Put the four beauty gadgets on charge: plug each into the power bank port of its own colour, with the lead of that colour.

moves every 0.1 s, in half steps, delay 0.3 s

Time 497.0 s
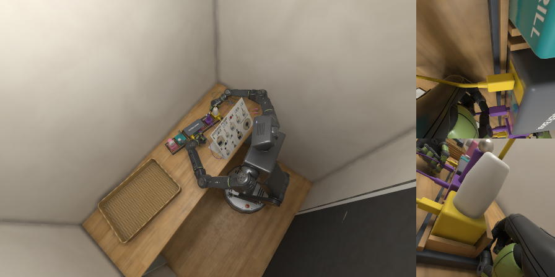C563 R490854502472594480411467469000t518538606i519557608m507543575r490540566l479539559e587795491 L468846442541502591480403511000t515461605i520447607m507455562r490457556l478458550e474819331

Rt500493505 L482494518
L480494516
Rt500492505
hold
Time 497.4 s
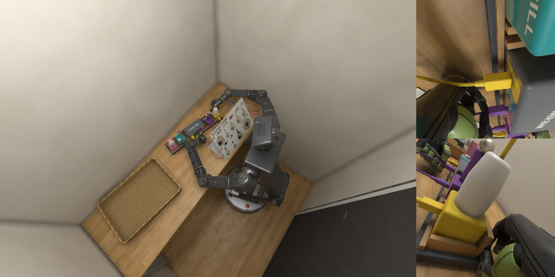C563 R491854502472594480411467469000t517540605i519557608m507543575r490540566l479539559e587795491 L468846443541502591480403511000t515461605i520447607m507455562r490457556l478458550e474818333

Rt499492506
R500532494
Rt500491506 L488496510
L490496506
R498524494 L492496504
R498516494t499490506 L496498502
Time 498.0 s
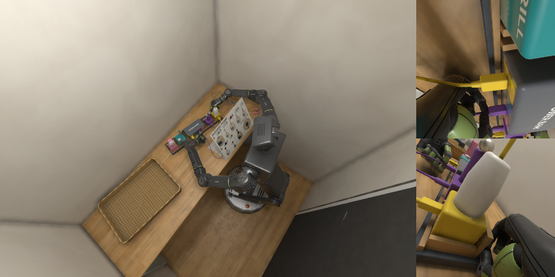C563 R490854502472594480411467469000t517539605i519557608m507543575r490540566l479539559e587795491 L467846443541502591480403511000t515461605i520447607m507455562r490457556l478458550e474818333

R498508494t499490506 L500498496
R500500496 L502496492
R502500496 L504496492
Rt499494503
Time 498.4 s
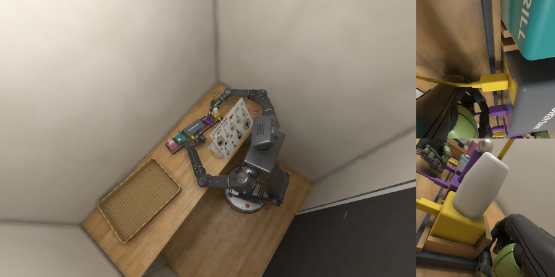C563 R490853502473594480411468468000t518536607i519557608m507543575r490540566l479539559e587795491 L467846443541502591480402510000t515461605i520447607m507455562r490457556l478458550e474819332

Rt498496503
Rt498497502
R504502498t498490501i499507500
R506498500t498485501i498510500 Lt503492496i501508495m500501503r500501502l500501501
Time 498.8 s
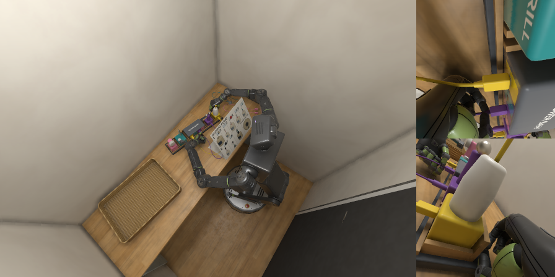C563 R489853502473594479411467468001t518534609i519557608m507543575r490540566l479539559e587794491 L467846442541502591481402510000t516462605i520447607m507455562r490457556l478458550e474819331

R508490506t499484501 Lt502502500i499497499m500502507r500501504l501501503
R512478512t499488500 Lt501508501i498489500m500499508r500502508l501502507
R512460518502504496500t500495499 L502498496t501510502i498488500m500502505r500501505l501501505
R508434526504514490500t501505498 L500498492t501508501m500501504
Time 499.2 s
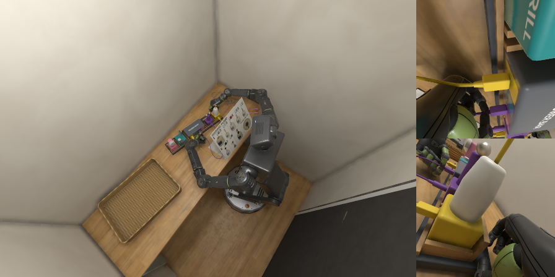C563 R490852502473594479411467468012t516527608i518565608m507543575r490540566l479539559e588794491 L467846442541502591481402510000t516462605i519447608m507456564r490458557l478459551e474819330

R506414532504524482500t501508498e514442510 L502498484t500503500m500501503r500500502l500500502
R502402532504530480500e508438510 L504500472m499499503
R500396528504532480500e502440508 L504498462r500500502l500500502
R498394520504532480500t500502500e498450504 L504490452r500500502
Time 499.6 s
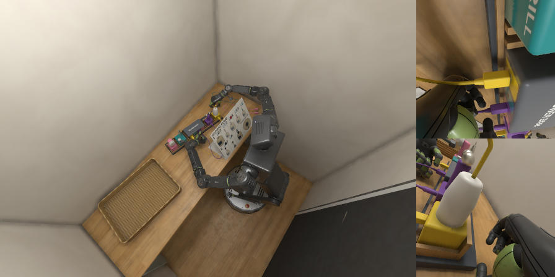C563 R492842508476596483407472474018t517522608i517567608m507543575r490540566l479539559e590790492 L468845442541501591481402510010t518472607i518436607m507457572r490459563l479460557e474819330

R496390514502534480500e490452504 L504478446i500498500
R494388512500534480500 L500452448i500500501l501501501
R496390512500534482500 L496436452i500501500
R500394512498534486500 L490428452
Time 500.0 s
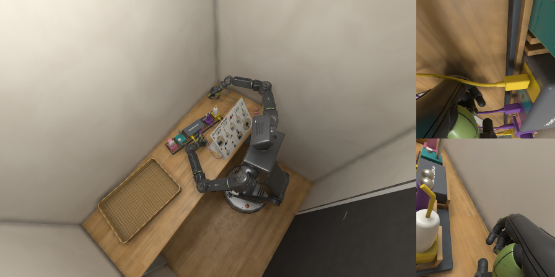C563 R492821514488599489401487496013t517527607i517567608m507543575r490540566l479539559e592777494 L469844434541502591481402511011t517471606i517434608m506456574r490460566l478460559e473820323

R506398510496536490500 L484432446e482468458
R516408506496536500500 L474444438e486468452
R528416504496536508500 L466460430
R534424504494536512500 L468470434
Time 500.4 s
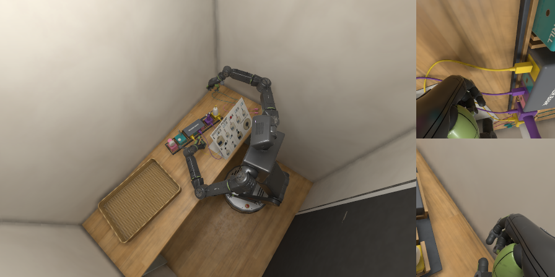C563 R492798517497599490402499522013t517527607i517567608m507543575r490540566l479539559e588767494 L467831423541502591481402511011t517471606i517434608m506456574r490460566l479461560e471816312

R534428504494536512500 L474478446
R532430504494536512500e526484496 L482486464
R532432504494534512500e524486496 L488492478
R528440502494528512500e520488496 L494494488
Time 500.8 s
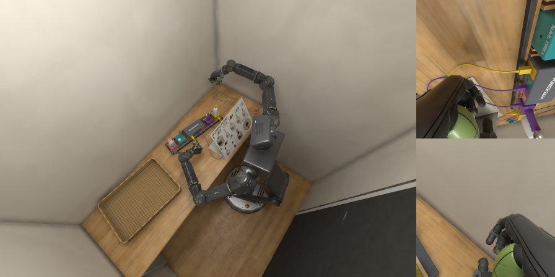C563 R498781519488599488412495547013t517527607i517567608m507543575r490540566l479539559e592762493 L460823410541502591481402511011t517471606i517434608m506456574r490460566l479461560e469810301

R522450500496524510500
R516466500498518506500
R510478498498510504500
R504488498
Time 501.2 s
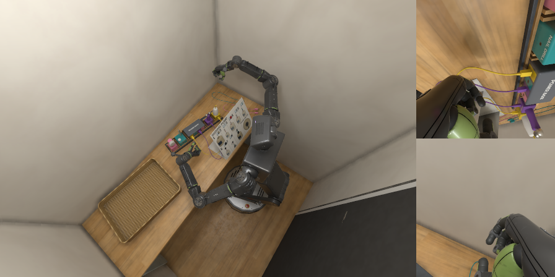C563 R503767520477596487426491567013t517527607i517567608m507543575r490540566l479539559e598760493 L458822406541502591481402510011t517471606i517434608m506456574r490460566l479461560e469809298

hold
hold
R502498496
hold
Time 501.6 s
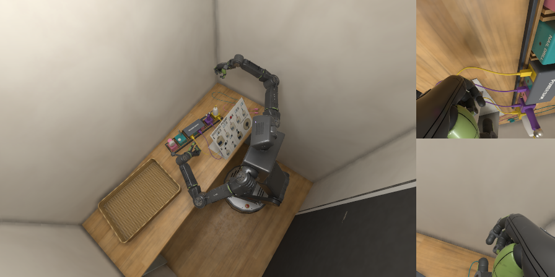C563 R505764520473596488431490572013t517527607i517567608m507543575r490540566l479539559e599759492 L458822406541502591481402510011t517471606i517434608m506456574r490460566l479461560e469809298

hold
R502498496
hold
R502498496
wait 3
B497506499
B492515499
B486527498
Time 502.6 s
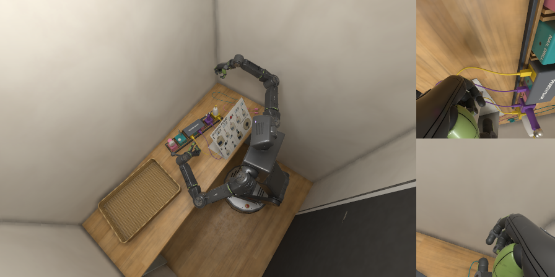C563 R505764520474596488431490571013t517527607i517567608m507543575r490540566l479539559e599759492 L458822406541502591481402510011t517471606i517434608m506456574r490460566l479461560e469809298

B481537497
B477546495
B474552495
B472556495
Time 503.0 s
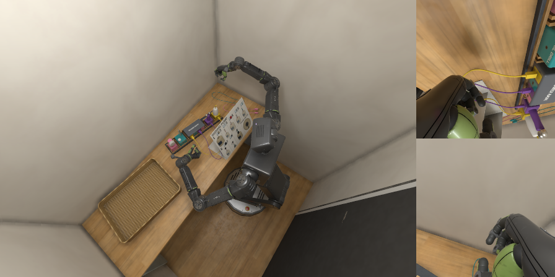C563 R506765513474596487431490572013t517527607i517567608m507543575r490540566l479539559e600759486 L458822399542502591481402511011t517471606i517434608m506456574r490460566l479461560e469809291

B471558495
B471558494
B472555494
B474551495
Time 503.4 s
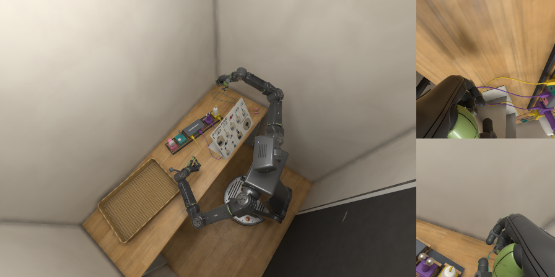C563 R507764487473596489432490573013t517527607i517567608m507543575r490540566l479539559e601759461 L458822373543501590481402511011t517471606i517434608m506456574r490460566l479461560e468809269

B477545496
B481536497
B486526497
B492516498
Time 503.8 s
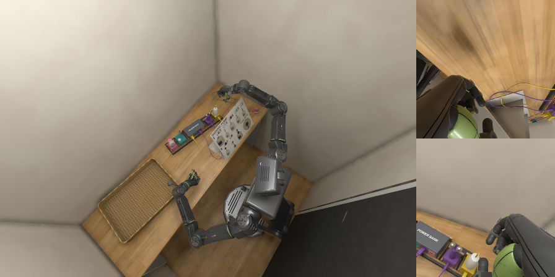C563 R509764461473596489433490574013t517527607i517567608m507543575r490540566l479539559e602759434 L458822349544501590481402511011t517471606i517434608m506456574r490460566l479461560e465809244

hold
hold
hold
hold
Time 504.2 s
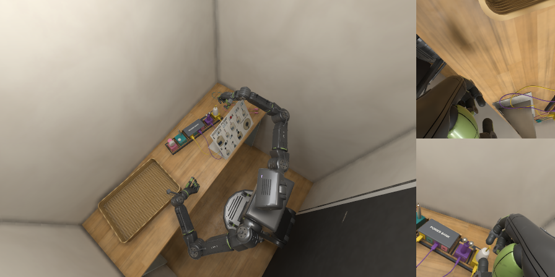C563 R509763450473596490434490574013t517527607i517567608m507543575r490540566l479539559e602759420 L457822338545501589481402511011t517471606i517434608m506456574r490460566l479461560e464809231

L502498492
hold
hold
hold
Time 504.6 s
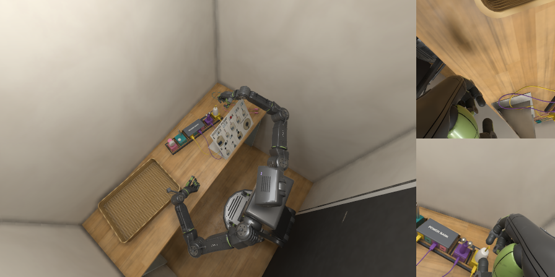C563 R509764452473596489434490574013t517527607i517567608m507543575r490540566l479539559e602759420 L457822340545502589481402511011t517471606i517434608m506456574r490460566l479461560e464809231

hold
hold
R510500500500502500500 L500498494500502504500
R520504504500506498500 L496498488500504508500
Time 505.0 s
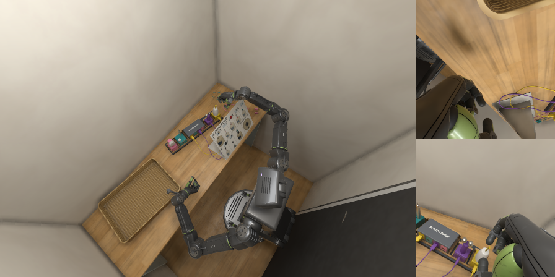C563 R509764451473596489434490574013t517527607i517567608m507543575r490540566l479539559e602759420 L457822339545502589481402511011t517471606i517434608m506456574r490460566l479461560e464809231

R538514512498512496500 L492500482500506512500
R554522520496516496500 L488502478500508518500
R572532528496522494500 L484504472498512526500
R584536532496526494500 L482504466498516532500
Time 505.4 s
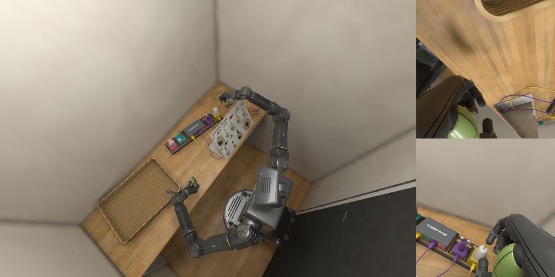C563 R512765453474596489436491576013t517527607i517567608m507543575r490540566l479539559e603760420 L457822338547503588485402512011t517471606i517434608m506456574r490460566l479461560e464808231

R588540536496528492500 L482504464498516532500
R590540536494528492500 L482504464498516532500
R588540536494528492500 L480504464500516534500
R588540536494528492500 L478506462500516534500
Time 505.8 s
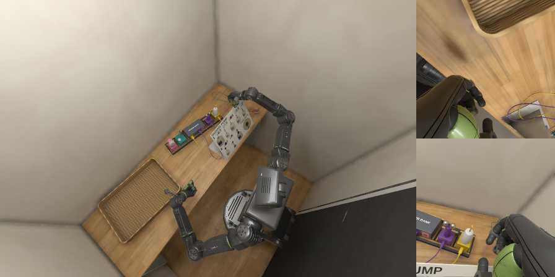C563 R528773460476597491450496586013t517527607i517567608m507543575r490540566l479539559e613764418 L453824332553514583506401513011t517471606i517434608m506456574r490460566l479461560e463806228

R588540536494528492500 L480506464498516534500
R588542536496528492500 L482504464498516534500
R582550536496528492500 L482504464498516534500
R574560538494526492500 L482504464498516532500
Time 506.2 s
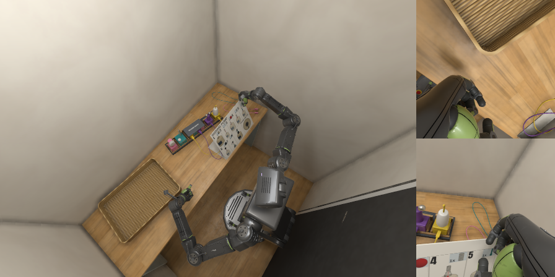C563 R547782468479597491469503595013t517527607i517567608m507543575r490540566l479539559e622769415 L449826324557529577532406512011t517471606i517434608m506456574r490460566l479461560e464803223

R566568538492524492500 L482506464498516532500
R562574538492522494500 L482506464500516534500
R562576538494522494500 L482506464500516534500
R560574536494522494500 L482504464498516534500
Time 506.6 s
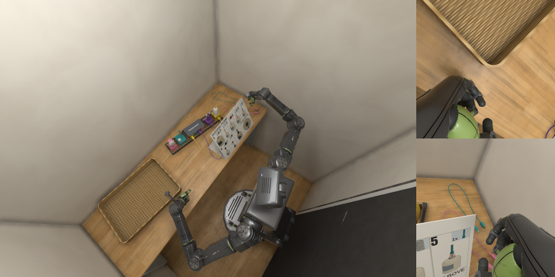C563 R564795477483598490489508599013t517527607i517567608m507543575r490540566l479539559e629773411 L445828317557544569555417508011t517471606i517434608m506456574r490460566l479461560e465800218

R554574532494522496500 L484504462498516532500
R548574530496522496500 L484504462500516532500
R540572528500520498500 L484504464500516534500
R532570526502520500500 L482506464498516534500
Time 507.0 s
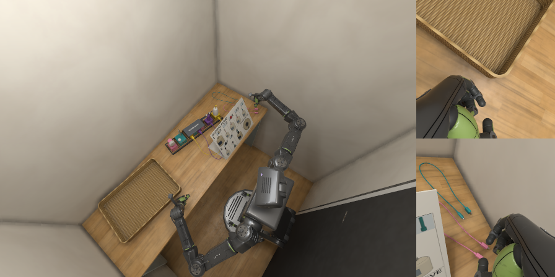C563 R577811486485598487506514599013t517527607i517567608m507543575r490540566l479539559e631774410 L441830309552559562575434500011t517471606i517434608m506456574r490460566l479461560e467798211

R530572524502520500500 L482506462498516534500
R530570522502520500500 L484504464500516534500
R526560518500516502500 L486506464500516532500
R522548516500514502500 L486506464498514532500
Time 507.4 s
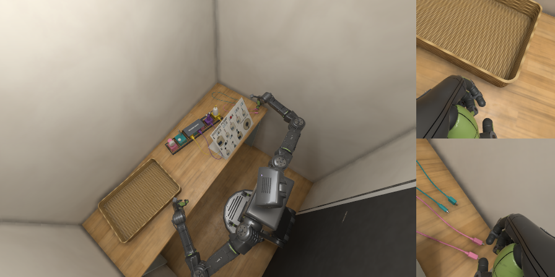C563 R585828492484598488521516597013t517527607i517567608m507543575r490540566l479539559e631774410 L437832302543572555588454491011t517471606i517434608m506456574r490460566l479461560e471795204

R514532510502510500500 L486506468498512528500
R508518504502506500500 L490504474500512522500
R504506500 L494502482500508516500
L496502486500504510500
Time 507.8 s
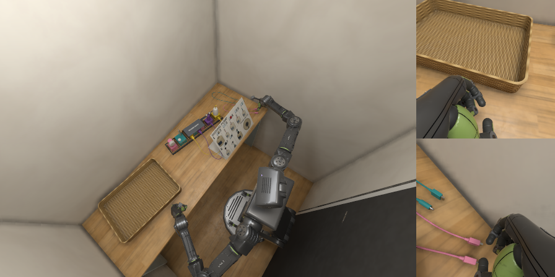C563 R590841497482598489532516593013t517527607i517567608m507543575r490540566l479539559e627774412 L433834294530581550595476481011t517471606i517434608m506456574r490460566l479461560e476791196

hold
hold
hold
L500498498
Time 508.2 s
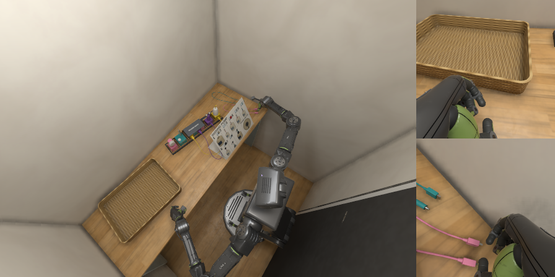C563 R590843498482598490533516593013t517527607i517567608m507543575r490540566l479539559e626774413 L432835291524584549596486476011t517471606i517434608m506456574r490460566l479461560e478789193

hold
R498496498
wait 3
R498502502
R496508506
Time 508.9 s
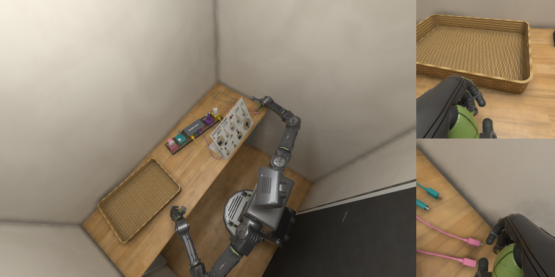C563 R590843498482598490533516593013t517527607i517567608m507543575r490540566l479539559e626774413 L431835291524584549596486476011t517471606i517434608m506456574r490460566l479461560e478789193

R494520512
R492530518500498500500
R490538522
R490540522
R494538514
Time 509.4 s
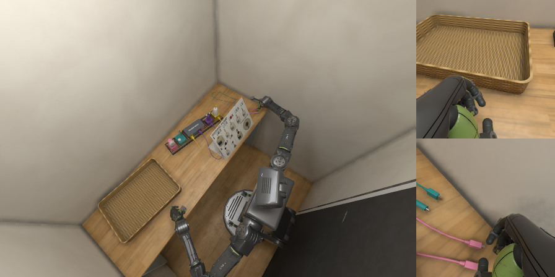C563 R589845499481598490533516593013t517527607i517567608m507543575r490540566l479539559e623775414 L432835291524584549596486476011t517471606i517434608m506456574r490460566l479461560e478789193

R498530506
R500520502
R502510498502498500500
R502506498
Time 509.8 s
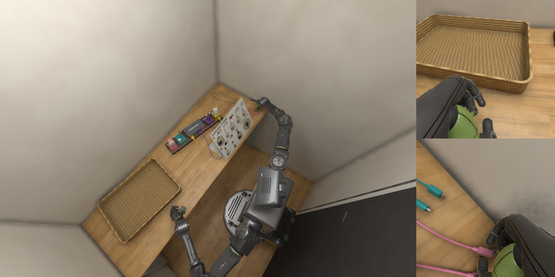C563 R587854504482598490532516593013t517527607i517567608m507543575r490540566l479539559e614778418 L431835291524584549596486476011t517471606i517434608m506456574r490460566l479461560e478789193

R500502498500500500500
hold
hold
hold
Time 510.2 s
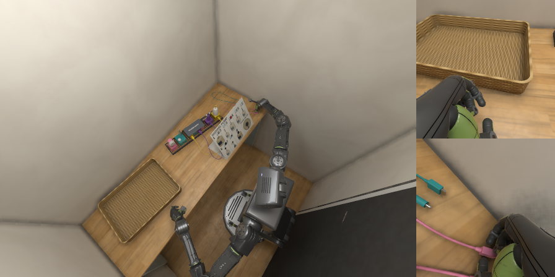C563 R587858504482598490532515594013t517527607i517567608m507543575r490540566l479539559e612779418 L432835291524584549596486476011t517471606i517434608m506456574r490460566l479461560e478789193

R504498496t501504500i501495500
R506496496
Ri500495500
R502498498t500502500i501495500
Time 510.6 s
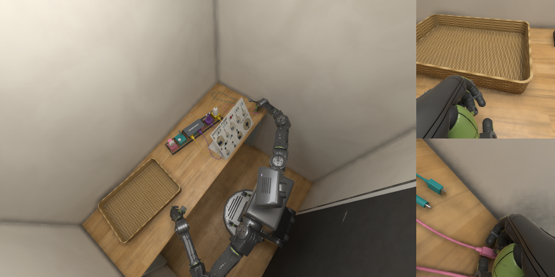C563 R587858505482598490532516593013t517527607i517567608m507543575r490540566l479539559e611779419 L431835291524584549596486476011t517471606i517434608m506456574r490460566l479461560e478789193

Rt500502500i501495500
Rt500503500i501495500
Rt500503500i500495500
Rt500502498i500497498m500500499r500500499
